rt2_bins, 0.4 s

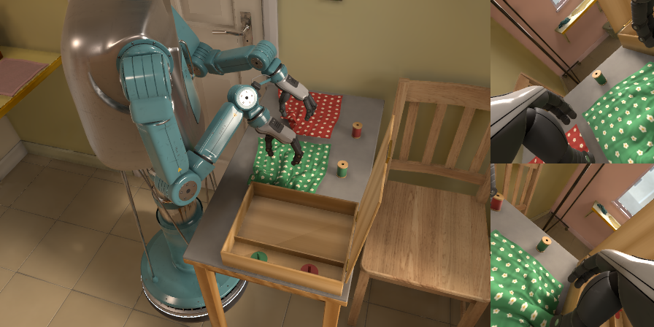R 351 -172 128, 0 0 -100, 81 -59 0, 58, tips 15 10 124, 21 83 126, 4 84 125. L 440 -3 127, 0 0 -100, -89 46 0, 58, tips 15 -10 124, 21 -83 126, 4 -84 125. Base. Camera 132 -1025 993, 9 70 -71, 98 -20 -7

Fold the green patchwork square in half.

0 128 128 109 128 128 128 101 128 128 128 128 128 128 128 128 128 128 128 109 128 128 128 101 128 128 128 128 128 128 128 128 128 128 128 128
